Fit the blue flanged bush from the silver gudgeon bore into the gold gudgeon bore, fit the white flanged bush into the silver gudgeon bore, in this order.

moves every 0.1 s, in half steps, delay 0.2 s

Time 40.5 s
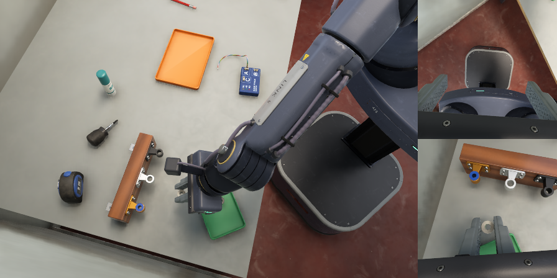C567 R486663282450586496492500600017e561567331 L588592284500600500436500577110e667533284

R437508535
R464510520
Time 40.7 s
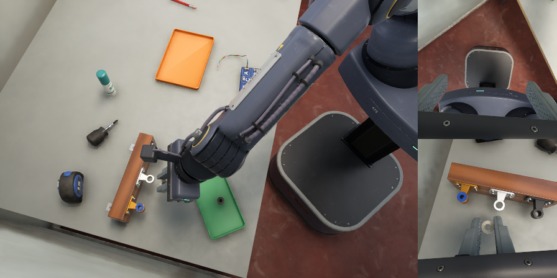C567 R476663287450587496492500600017e555570335 L588592284500600500436500577110e667533284

R484512510
R497510501
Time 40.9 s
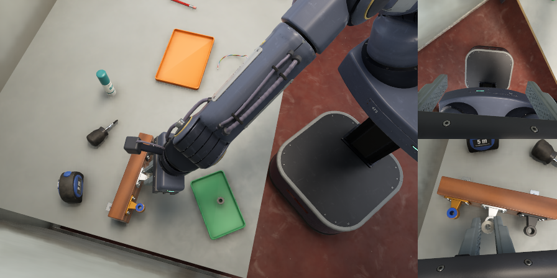C567 R470664290450587496492500600017e551573337 L588592284500600500436500577110e667533284

R500508500
R502502501
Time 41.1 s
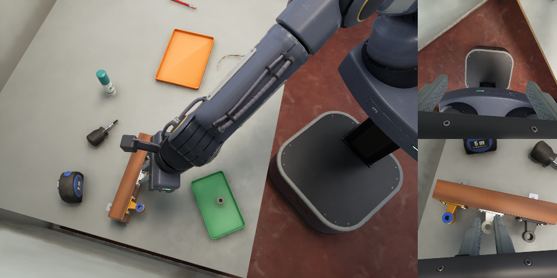C567 R469666291450587496492500600017e550575338 L588592284500600500436500577110e667533284

hold
hold
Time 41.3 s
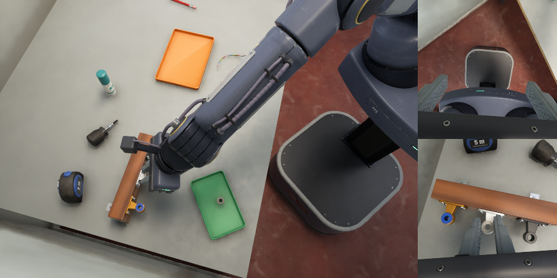C567 R469667290450586496492500600017e549576337 L588592284500600500436500577110e667533284

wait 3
Re494504505
R503498499
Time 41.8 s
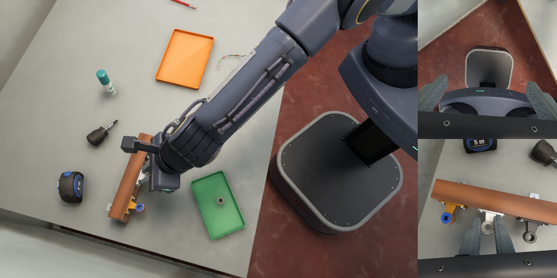C567 R469667290450586496492500600017e549575337 L588592284500600500436500577110e667533284

hold
hold
